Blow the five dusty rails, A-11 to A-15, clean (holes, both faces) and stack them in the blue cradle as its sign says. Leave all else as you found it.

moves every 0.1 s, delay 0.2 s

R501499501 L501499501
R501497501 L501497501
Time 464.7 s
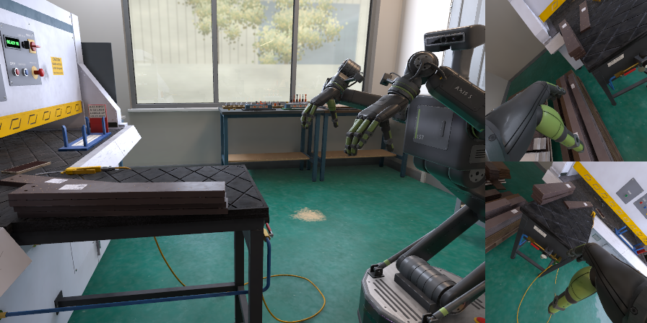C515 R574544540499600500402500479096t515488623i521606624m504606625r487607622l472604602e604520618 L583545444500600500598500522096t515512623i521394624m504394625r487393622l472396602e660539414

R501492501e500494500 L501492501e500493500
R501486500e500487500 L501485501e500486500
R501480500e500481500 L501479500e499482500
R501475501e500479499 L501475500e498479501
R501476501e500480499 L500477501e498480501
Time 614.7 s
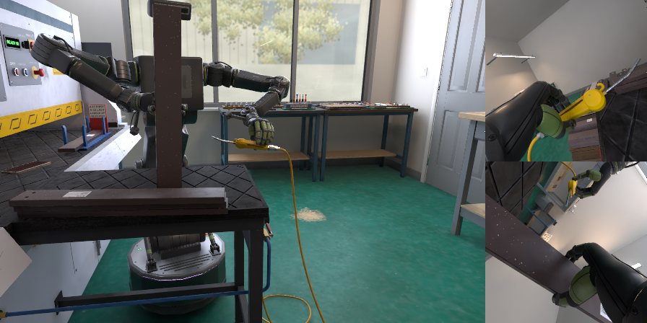C515 R446525491538495408592508537071t514503624i523590625m506590625r490543556l478542551e342481526 L517560531505573432469566568022t515473624i521436625m504437624r487438621l473438609e546514641

L501496500504500494500
Rt502522499i500490500m501490499 L500496500504501495500
Rt502524499i500489500 L500495500504500495500
Rt502527498i500488500m500489499 L501495501504500495500
Rt502526498m500489499 L501495501504500494500
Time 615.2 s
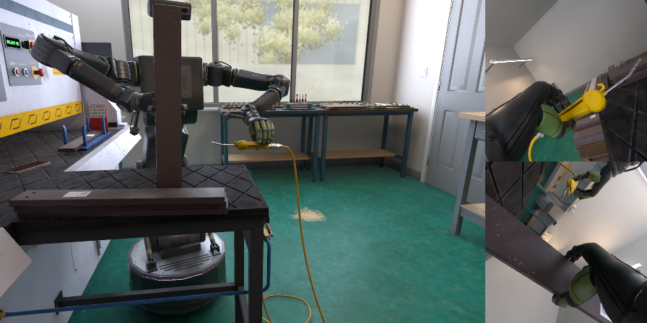C515 R446525491538495408592509537072t514503624i523590625m506590625r490543556l478542551e342481526 L518559531512577437475563573022t515473624i521437625m504437624r487438621l473438609e546511639

Ri500489500 L501496501504500494500e501490495
L500495500504500495500
L500495500503500495500
Rt502524498 L500496500504500495500
L500496500504500495500
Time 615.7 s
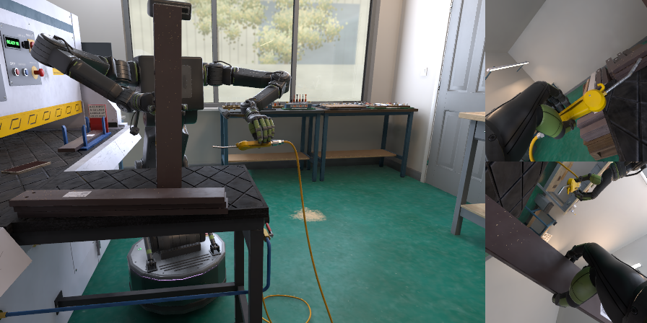C515 R446525491538495408592509537071t513503624i523590625m506590625r490543556l478542551e342481526 L519557532520580443482560578022t515473624i521437625m504437624r487438621l473438609e547507637

L499496500504500495500
Rt502523499i500490500m500490499 L498497500504500495500
Rt502522499m500491499 L496497498503500495500
Rt502521499i500491500 L494497498503500495500
L493498498504500495500
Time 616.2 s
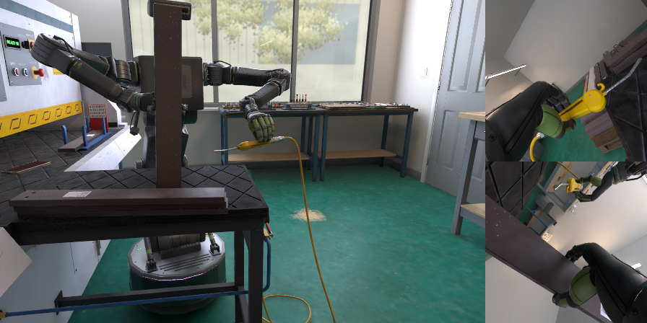C515 R446525491538495408592509537071t513503624i523590625m506590625r490543556l478542551e342481526 L519557531527582449488555582022t515473624i521437625m504437624r487438621l473438609e546505634

Rt503520500 L494498498504499495500
L494498497503499495500
L494499497503500495500
Rt503523499 L493499498503500495500
Rt503526498i500489500m501489499 L494498498503499496500
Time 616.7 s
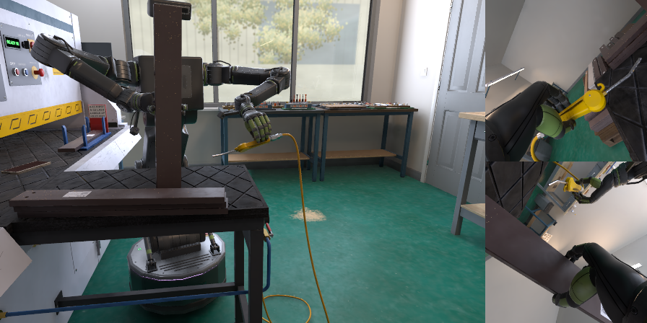C515 R446525491538495408592509537072t513503624i523590625m506590625r490543556l478542551e342481526 L517556530535582455493551586022t515473624i521437625m504437624r487438621l473438609e545503628

Rt503528498i500488500 L493498498504499496500
L494498497504499495500
Rt503527498 L493499497503499495500
L494499498503500495500e495496486
Rt503526498i500489500m500489499 L494499498503500495500e495494486
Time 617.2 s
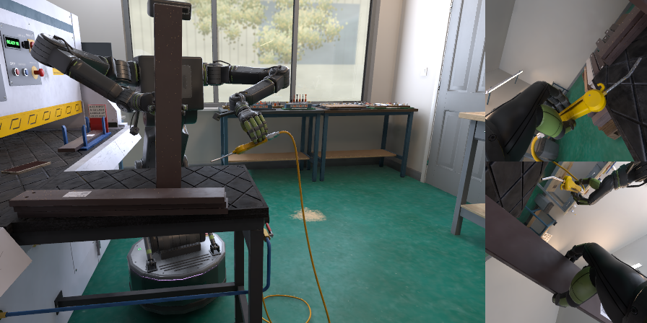C515 R446525491538495408592509537071t513503624i523590625m506590625r490543556l478542551e342481526 L514556529543581461496545589022t515473624i521437625m504437624r487438621l473438609e543502621

L494498498503499495500
Rt503525498 L493499498504499496500
L494499497504500496500
Rt504524499 L496498494503501495500
L497497490501503495500
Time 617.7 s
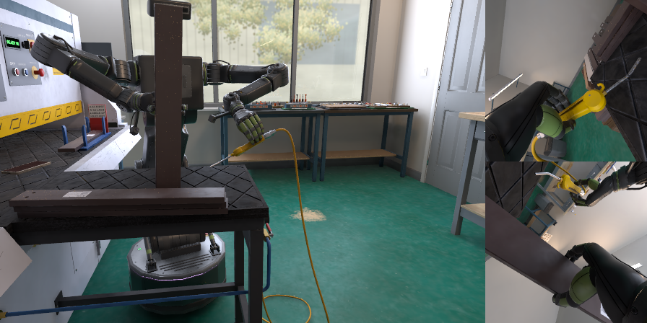C515 R445525491538495408592509537071t513504624i523590625m506590625r490543556l478542551e342481526 L511557528550580466499539592022t515473624i521437625m504437624r487438621l473438609e541500614

Rt504522499i499490500m500490499 L501495479500507497500
L507493468498512498500
Rt503522499 L511491460497516498500e499492498
L513490457496519499500
L512489455496519499500
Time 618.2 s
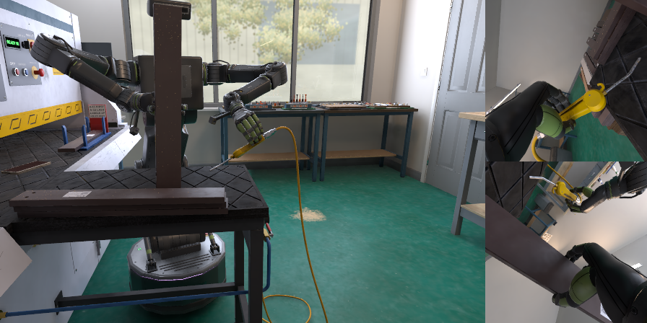C515 R445525491538495408592509537072t513503624i523590625m506590625r490543556l478542551e342481526 L513555516550577460515538591022t515473624i521436625m504437624r487438621l473438609e539498611

L513490455496519499500
L512490456496519499500
L511491459496517499500
L507493470497513499500
L504495481498508500500
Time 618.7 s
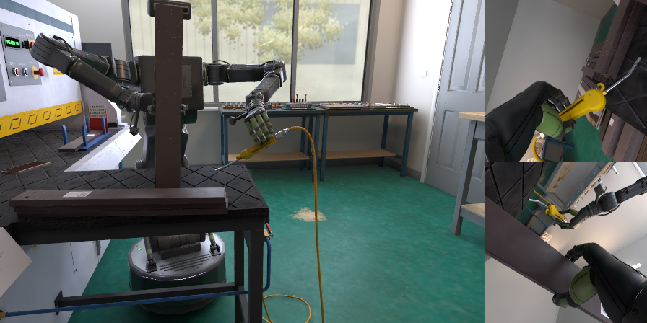C515 R445525491538495408592509538072t512503624i523590625m506590625r490543556l478542551e342481526 L520550491535572441546542578022t515473624i521436625m504437624r487438621l473438609e536499605

Rt506522499 L502497492498504500500
L500498499
hold
hold
hold
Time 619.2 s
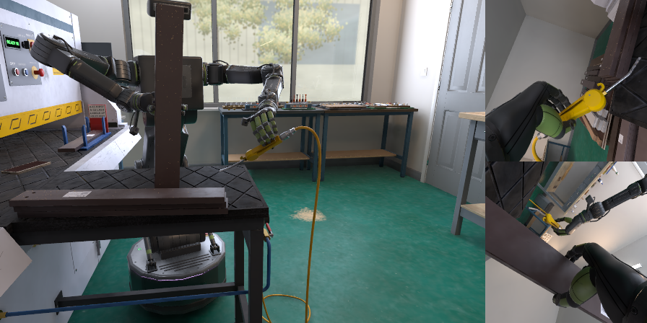C515 R445525491538495408592509538072t513503624i523590625m506590625r490543556l478542551e342481526 L521548483529570435555543572022t515473624i521436625m504437624r487438621l473438609e534501602

hold
hold
hold
hold
hold
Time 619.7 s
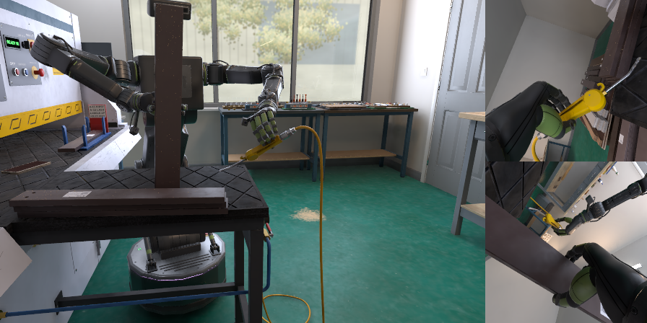C515 R445525491538495408592509537072t513503624i523590625m506590625r490543556l478542551e342481526 L521548483529570435555543572022t515473624i521436625m504437624r487438621l473438609e534501602

hold
hold
hold
hold
hold
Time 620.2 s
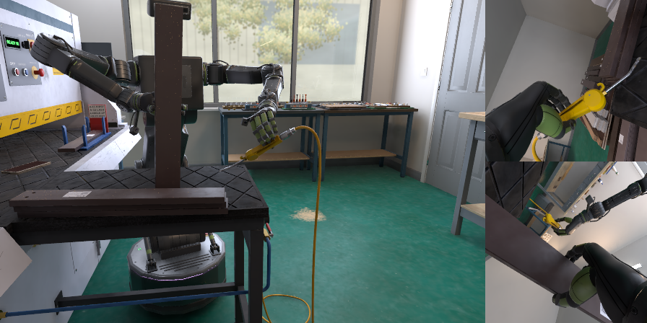C515 R445525491538495408592509537072t513503624i523590625m506590625r490543556l478542551e342481526 L521548483529570435555543572022t515473624i521436625m504437624r487438621l473438609e534501602

hold
Lt505470489r501503499
hold
hold
hold
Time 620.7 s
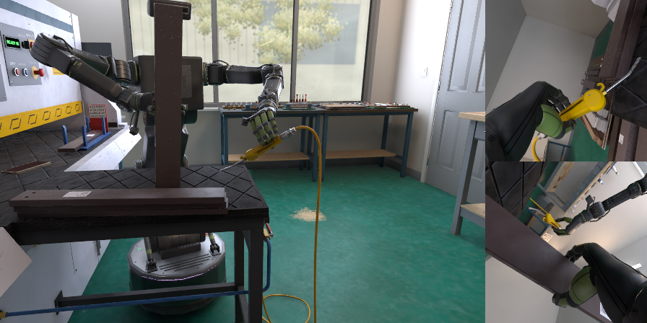C515 R445525491538495408592509537072t513503624i523590625m506590625r490543556l478542551e342481526 L521548483529570435555543572022t515473624i521437625m504437624r488438621l473438609e534501602

hold
hold
hold
hold
hold
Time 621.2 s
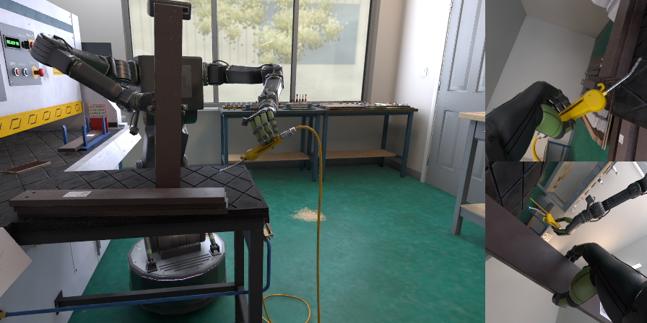C515 R445525491538495408592509537072t513503624i523590625m506590625r490543556l478542551e342481526 L521548483529570435555543572022t515473624i521437625m504437624r488438621l473438609e534501602

hold
hold
hold
hold
hold
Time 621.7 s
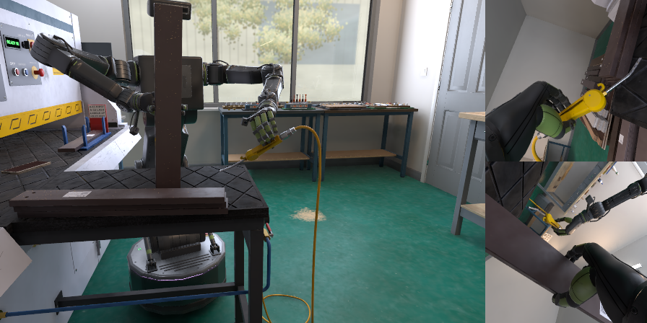C515 R445525491538495408592509537072t513503624i523590625m506590625r490543556l478542551e342481526 L521548483529570435555543572022t515473624i521437625m504437624r488438621l473438609e534501602

hold
hold
hold
hold
hold
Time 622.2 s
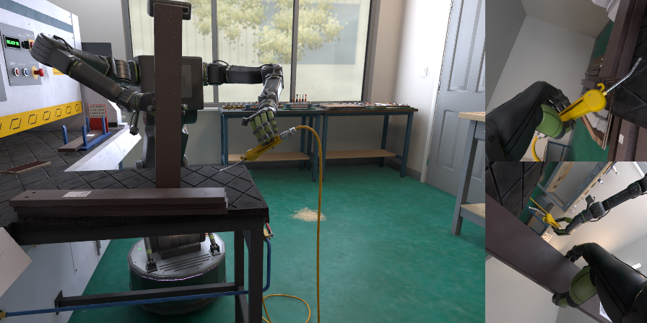C515 R445525491538495408592509537072t514503624i523590625m506590625r490543556l478542551e342481526 L521548483529570435555543572022t515473624i521437625m504437624r488438621l473438609e534501602

hold
hold
hold
hold
L499497501500500501500
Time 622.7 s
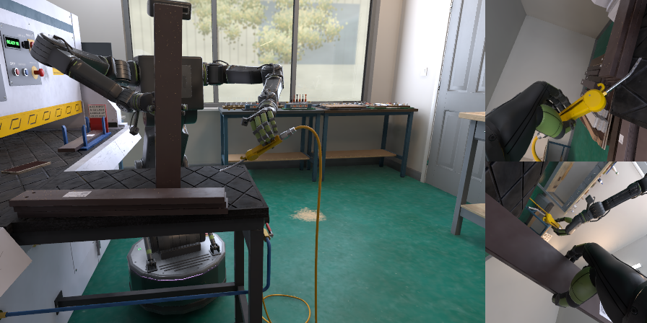C515 R445525491538495408592509537072t514503624i523590625m506590625r490543556l478542551e342481526 L521548483529570435555543572022t515473624i521437625m504437624r488438621l473438609e534501602

L499495501
L500491502499500501500
L500488503
L501487503499499501500
L501486503498499502500
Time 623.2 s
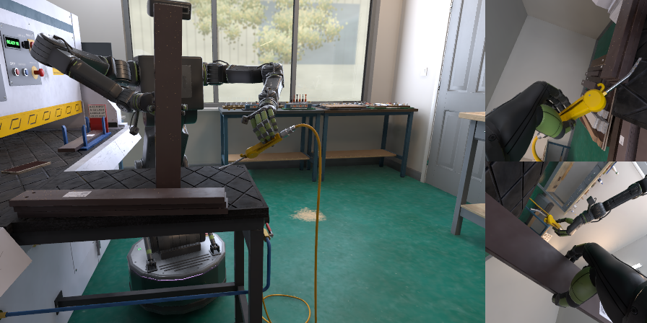C515 R445525491538495408592509537072t514503624i523590625m506590625r490543556l478542551e342481526 L521546483528570435554545571022t515473624i521437625m504437624r488438621l473438609e534499603

L501486503
L501486503499500502500
L501486503499500502500
L501486503498499502500
L501486503
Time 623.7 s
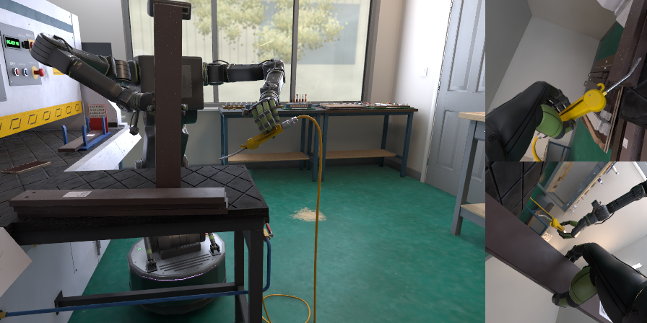C515 R445525491538495408592509537072t514503624i523590625m506590625r490543556l478542551e342481526 L522539484526570433553548570022t515473624i521437625m504437624r488438621l473438609e536496605

L501486503499500502500
L500486503499500502500
L500486503498499502500
L501486502
L501486503499500501500t507470489m501507497
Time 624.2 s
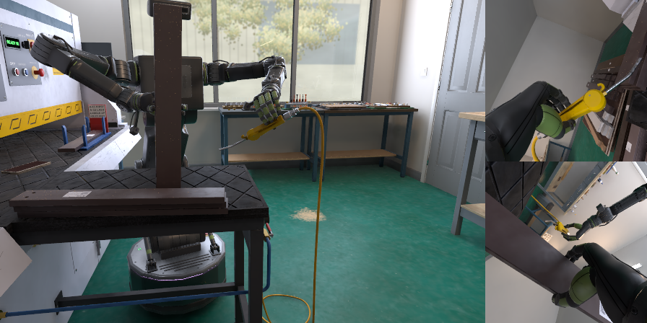C515 R445525491538495408592509537072t514503624i523590625m506590625r490543556l478542551e342481526 L523532486524569432550551570022t515473624i521437625m504437624r488438621l473438609e537493607

L501486503499500502500
Ri501491500 L501486503498500502500
L500486503
L500486503499500501500
L501486502499499502500
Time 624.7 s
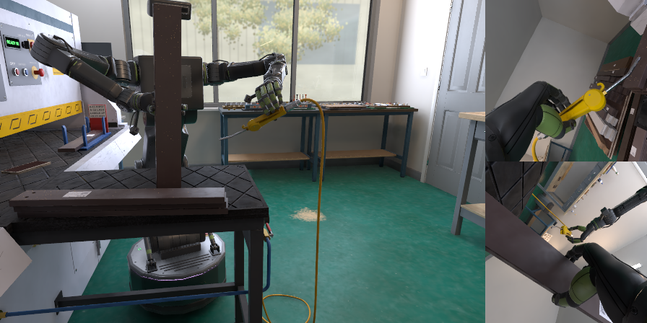C515 R445525491538495408592509537072t514503624i523590625m506590625r490543556l478542551e342481526 L524525487523568430549554568022t516473624i521437625m504437624r488438621l473438609e538489610

L502486502498499502500
Rt503522500i500491501m500491500 L502486502498500502500
L502486502
L502486502499500502500
Rt503526498i500488500m500488499 L501486502
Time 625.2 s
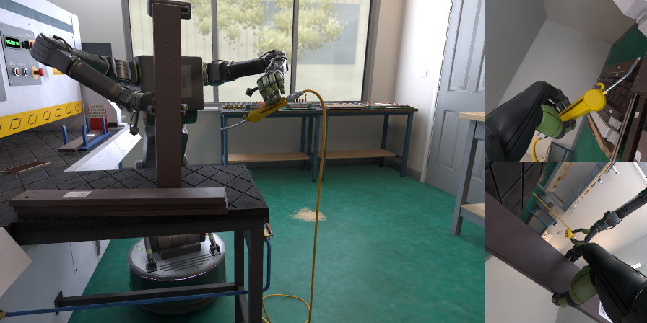C515 R446525491538495408592509537072t514503624i523590625m506590625r490543556l478542551e342481526 L525519487521567429548557567022t516473624i521437625m504437624r488438621l473438609e538486611

Rt503533496i500484500m500485498 L501485502499500501500
Rt503537495i499483500m500483498 L501485502498500502500
Rt503536495m500484497 L502486502
Rt503534496 L502486502499500502500
Rt503533496i500484500m500484498 L502485502499500502500
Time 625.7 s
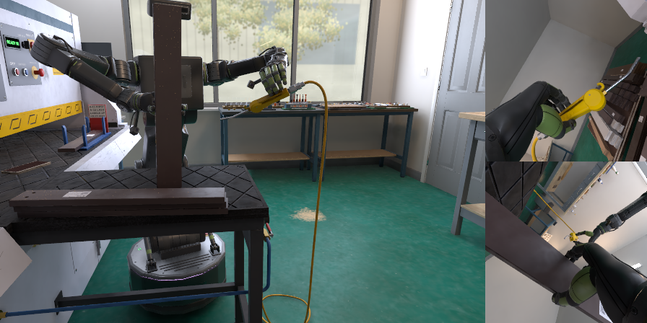C515 R445525491538495408592509537071t514504624i523590625m506590625r490543556l478542551e342481526 L527512488519566427546560566022t516473624i521437625m504437624r488438621l473438609e538483613

L502486503
L502486503498499501500
Rt503532496i500485500m500486498 L501486502498500502500
L501486502499500502500
L502485502499500502500
